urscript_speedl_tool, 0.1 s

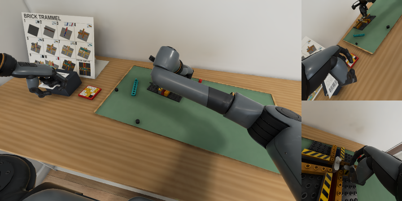R 143 413 500, 9 99 7, 78 -12 61, 0, tips 17 35 107, 25 56 109, 6 45 65, -13 42 58. L -355 337 357, 0 100 0, -66 0 -75, 9, tips 17 -28 108, 25 -64 109, 6 -43 75, -13 -40 66. Base. Camera 458, 0 73 68, 100 0 0

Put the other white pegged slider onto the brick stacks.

speedl(in_tool([-0.001, 0.001, -0.011, 0.00, 0.00, 0.00]), a=5) # right
rq_move(254) # right
set_thumb([0.000, -0.012, -0.005]) # right
set_index([0.000, 0.016, 0.001]) # right
set_middle([0.000, 0.000, 0.000]) # right
set_ring([0.000, 0.000, 0.000]) # right
speedl(in_tool([0.054, -0.199, 0.051, 0.00, 0.00, 0.49]), a=5) # left
rq_move(224) # left
set_thumb([0.000, 0.000, 0.000]) # left
set_index([0.000, 0.000, 0.000]) # left
set_middle([0.000, 0.000, 0.000]) # left
set_ring([0.000, 0.000, 0.000]) # left
set_base([0.000, 0.000, 0.00])
